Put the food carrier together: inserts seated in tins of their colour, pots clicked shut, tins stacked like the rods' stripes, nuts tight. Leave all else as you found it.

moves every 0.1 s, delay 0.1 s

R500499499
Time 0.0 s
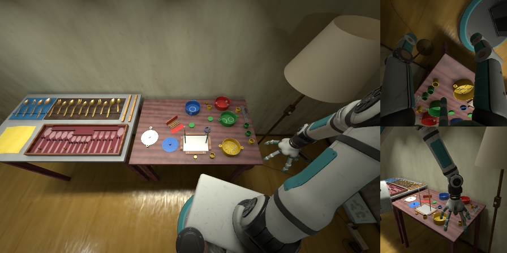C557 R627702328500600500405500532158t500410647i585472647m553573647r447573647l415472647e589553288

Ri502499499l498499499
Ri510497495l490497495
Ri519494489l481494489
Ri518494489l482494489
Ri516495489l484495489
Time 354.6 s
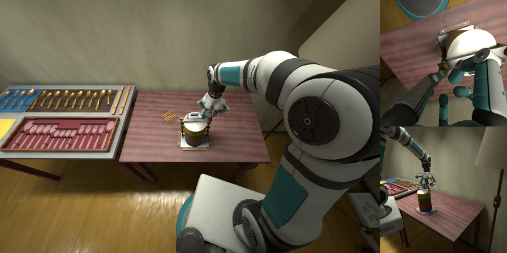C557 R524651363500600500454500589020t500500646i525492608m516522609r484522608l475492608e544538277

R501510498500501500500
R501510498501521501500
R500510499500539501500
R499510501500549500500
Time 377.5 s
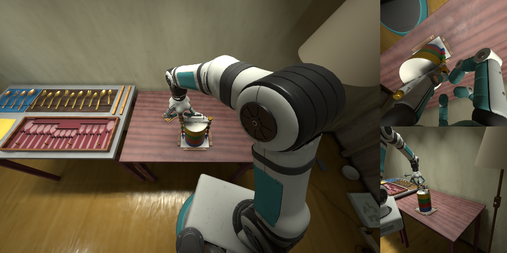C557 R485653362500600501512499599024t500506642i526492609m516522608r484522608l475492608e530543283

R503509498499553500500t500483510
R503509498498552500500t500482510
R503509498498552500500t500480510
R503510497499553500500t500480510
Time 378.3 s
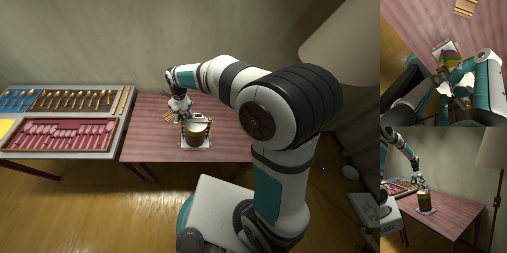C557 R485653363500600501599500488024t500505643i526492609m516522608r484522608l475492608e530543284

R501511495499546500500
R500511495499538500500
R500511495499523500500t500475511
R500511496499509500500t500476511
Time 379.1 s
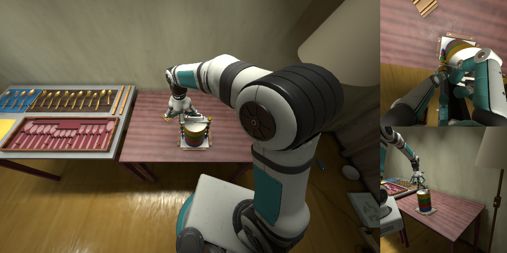C557 R485653363500600501571501430022t500502645i526492609m516522608r484522608l475492608e529543284

Rt500474511
Rt500475511
R499510496
R499508496
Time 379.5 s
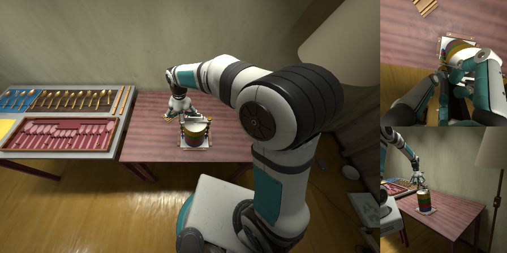C557 R485653363500600501571501430021t500501646i526492609m516522608r484522608l475492608e530543284

R499502497t500475510
R499494498t500475509
R499486499t500477508
R500480499t500497501
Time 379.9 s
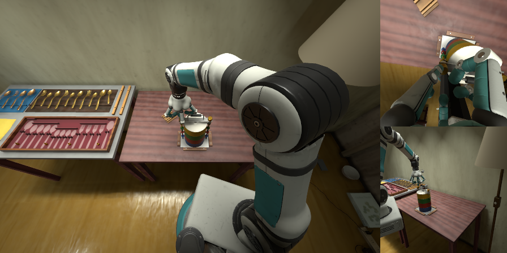C557 R485649362500600500571500430035t500478655i526492609m516522608r484522608l475492608e531542282

R501478498t500517494
R502485498t500520493
R501492499t500516493
Rt500508496
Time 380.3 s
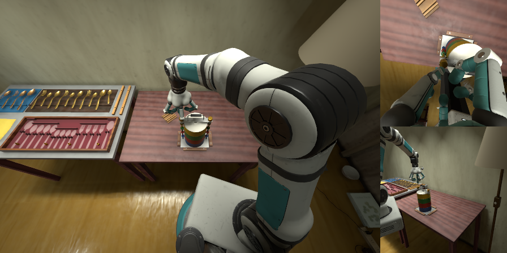C557 R485643362500600500571500429023t500496649i526492609m516522608r484522608l475492608e532541280

Rt500504498
hold
hold
R501499499500478500500
R501498499500456500500
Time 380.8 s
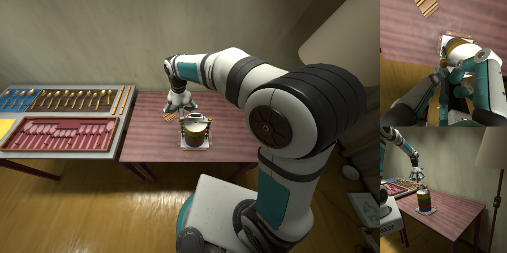C557 R485643362500600500580500440021t500500647i526492609m516522608r484522608l475492608e532541280

R502495499500450500500
R504492499500450500500
R511492498500451500500
R519494498500453500500
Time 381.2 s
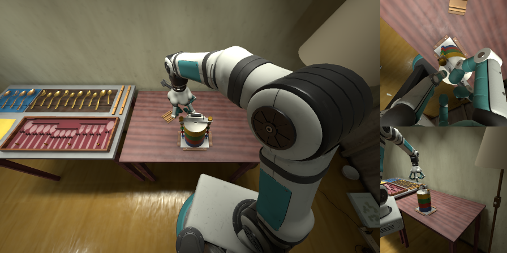C557 R487640362500600500599500512021t500500647i526492609m516522608r484522608l475492608e534540278

R526496499500454500500
R531498499500454500500
R534499499500455500500
R536499499500456500500
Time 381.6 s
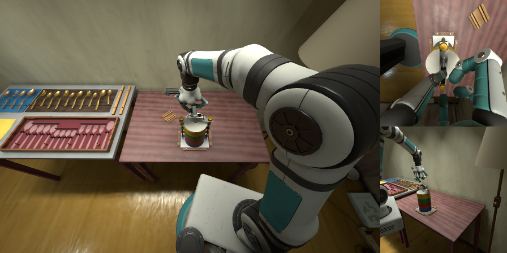C557 R500639362500600500568500573021t500500647i526492609m516522608r484522608l475492608e539538275

R536499498500457499500
R534499498500457499500
R532500499500457500500
R529501499500456500500
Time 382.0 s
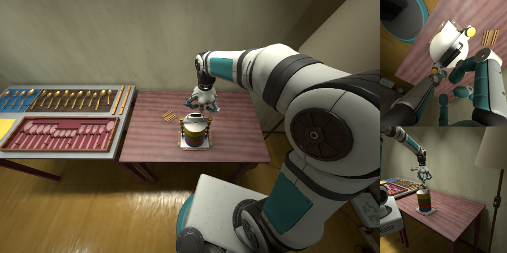C557 R515639362499600500508500600021t500500647i526492609m516522608r484522608l475492608e543536272

R525502499500455499500
R519505499500454499500
R511512498500453499500
R505518499500451500500
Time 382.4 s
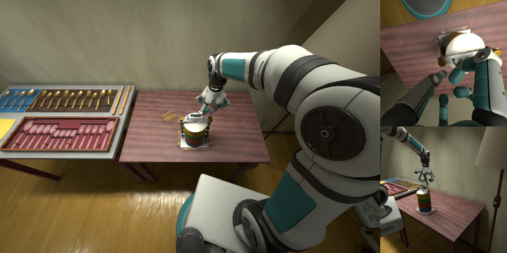C557 R523643362500600500442500581021t500500647i526492609m516522608r484522608l475492608e545536272

R502522499500449500500
R501521499501452500500
R501513499501462500500
R501507498500475500500
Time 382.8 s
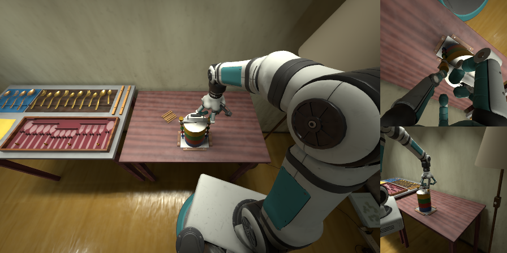C557 R524651362500600500403500525021t500500647i526492609m516522608r484522608l475492608e544537276

R501509498500493500500
R502511498500512500500
R501511498500533500500
R499511498500547500500t500496502
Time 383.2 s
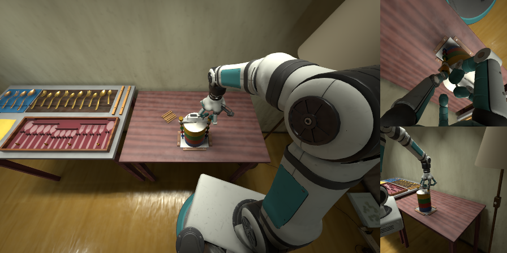C557 R524653362500600500408500539024t500505644i526492609m516522608r484522608l475492608e544538277

R498510499500552500500t500494504
R497509500499553500500t500492505
R498509500499553500500
R499509500500552500500
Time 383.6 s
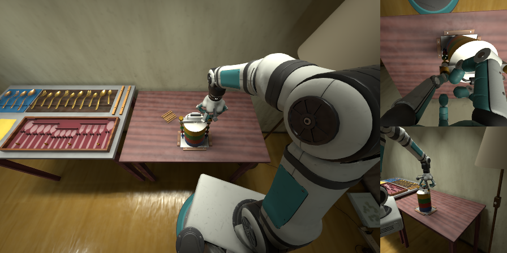C557 R524654362500600500462500593026t500508642i526492609m516522608r484522608l475492608e544538277

R500508500500552500500t500489506
R500508500499553500500t500485509
R501508500499553501500t500486508
R502508499499553501500
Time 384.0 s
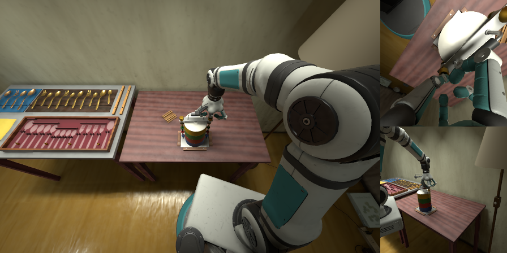C557 R523654362500600501539499592027t500510641i524489607m516522608r484522608l475492608e544538277

R503508499499553500500t500483509i501502501
R502509499498553499500t500483509i501502502
R502508498498553500500t500480510i500501500
R503508497498553500500t500479511
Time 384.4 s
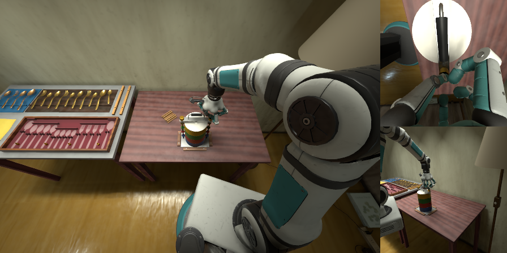C557 R523654363500600501593500537026t500508641i525491609m516522608r484522608l475492608e544538277

R502508496498553500500t500478511
R501509496499553501500t500476512
R501509496499553501500t500475512
R501509496499553500500t500474513
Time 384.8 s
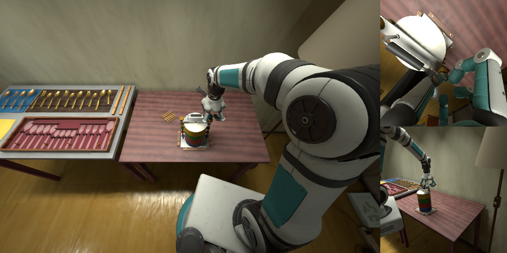C557 R523653363500600501592500460024t500506642i526492608m516522608r484522608l475492608e544538278

R500509496499550500500t500473513
R499510496499542501500t500474512
R499511496499531501500t500473512
R498511497499517500500
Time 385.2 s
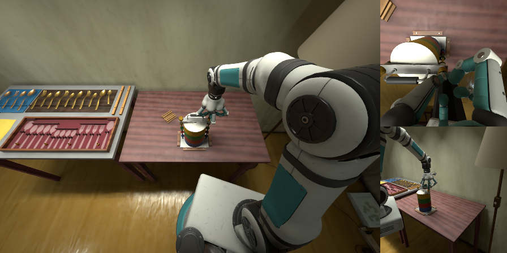C557 R524653363500600501552500414023t500504644i526492608m516522608r484522608l475492608e543538278

R498511497t500472511
Rt500473511
Rt500471512
hold
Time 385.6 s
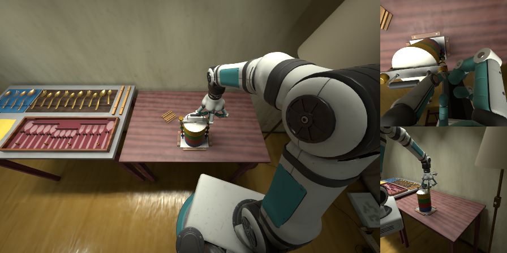C557 R524653363501600500548500412023t500503644i526492608m516522608r484522608l475492608e543538278

Rt500470512
hold
Rt500469512
hold
R497504497t500469512
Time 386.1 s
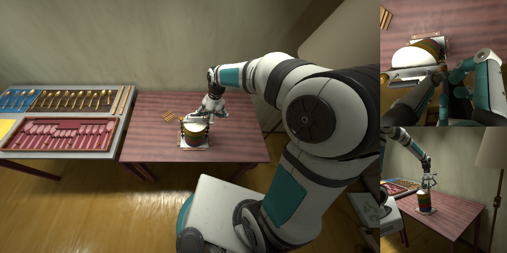C557 R524653363501600500548500412022t500503645i526492608m516522608r484522608l475492608e543538278

R497494497500500501500
R497493499500485501500t500472510
R499497500500464500500t500486504
R501499499500453500500t500513496
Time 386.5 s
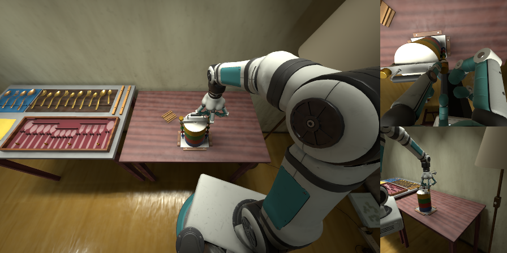C557 R523651362500600500563500422038t500474656i526492608m516522608r484522608l475492608e544537276

R502499498500450501500t500520494
R502499499500449501500t500519493
R501499499500449500500t500513494
R501499499500449500500t500508496
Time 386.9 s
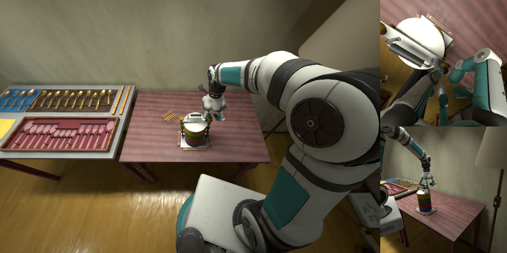C557 R524651362500600500599500488024t500494650i526492608m516522608r484522608l475492608e544537276

R501499498500449500500
R501499498500449500500
R500500498500449500500
R500500499500449500500
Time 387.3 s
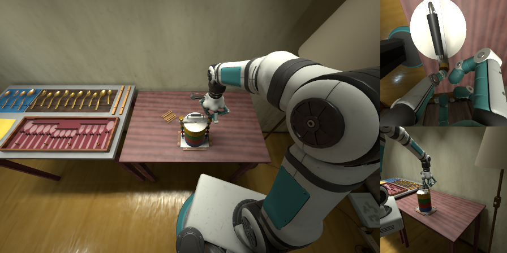C557 R524651362500600500579500562021t500500647i526492608m516522608r484522608l475492608e544537276

R501500499500449500500
R501499499500449500500
R501499498500449500500
R501499498500449500500
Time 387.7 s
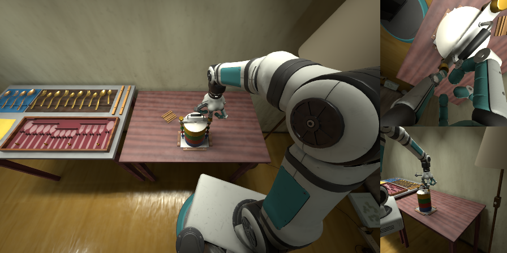C557 R524651362500600500512500599021t500500647i526492608m516522608r484522608l475492608e544537275

R501500498500449500500
R501500499500449500500
R501499499500449500500
R501499499500449500500
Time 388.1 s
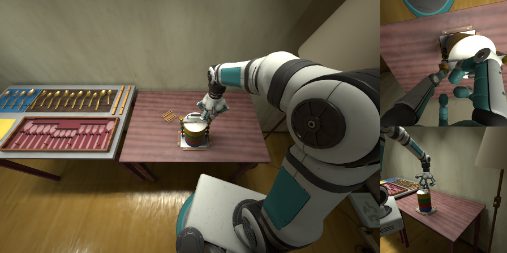C557 R524651362500600500438500578021t500500647i526492608m516522608r484522608l475492608e544537275

R501500498500450500500
R500501498500459500500
R500503499500471500500
R501508499500488500500
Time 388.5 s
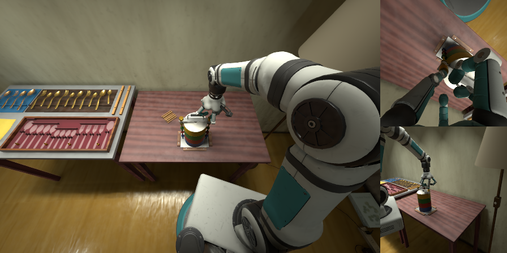C557 R524651362500600500403500522021t500500647i526492608m516522608r484522608l475492608e544537276

R502512499500506500500
R501512498500527500500
R499512498500544500500
R498511499500551501500t500494503
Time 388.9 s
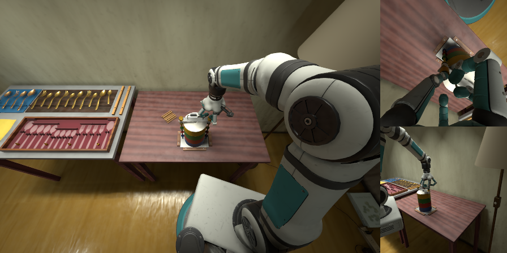C557 R524653362500600501409500542024t500505643i526492608m516522608r484522608l475492608e543538277

R498510500500553501500
R498510500499553500500t500491505
R499509500499552500500t500489507
R499508500499552500500t500487508
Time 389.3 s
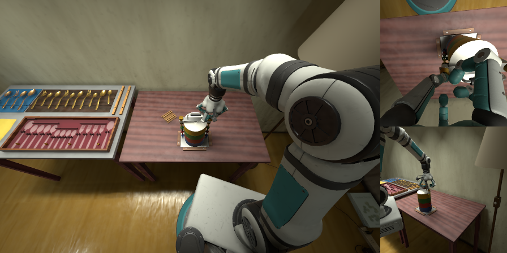C557 R524654362500600501466499594026t500508641i526492608m516522608r484522608l475492608e544538277

R500508500499553500500t500486509
R502508500499553500500t500484509
R503508499499553500500t500483510
R503508499499553500500
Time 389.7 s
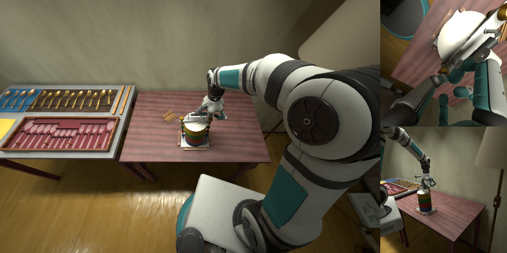C557 R523654362500600501542499591026t500508641i524488607m516522608r484522608l475492608e544538277

R502509499499554500500t500482510i502502502
R502510498498553500500t500481510i501501501
R502509498498553500500t500479511
R502510497498553500500t500478511
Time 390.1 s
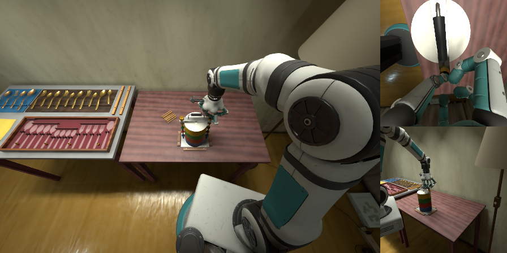C557 R523653363500600501594500534025t500507642i526491608m516522608r484522608l475492608e544538277

R502510496499553501500t500477511
R502510496499553501500
R501510496499553500500t500474512
R500510496499551500500t500474512
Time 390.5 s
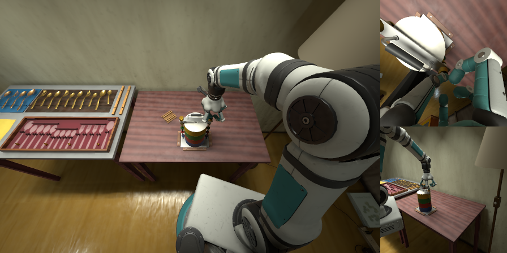C557 R523653363500600501590500456024t500506642i526492608m516522608r484522608l475492608e543538278

R500510496499545501500t500473513
R499510496499536501500t500472513
R499511497499520501500t500471513
R498512497500507500500t500472511
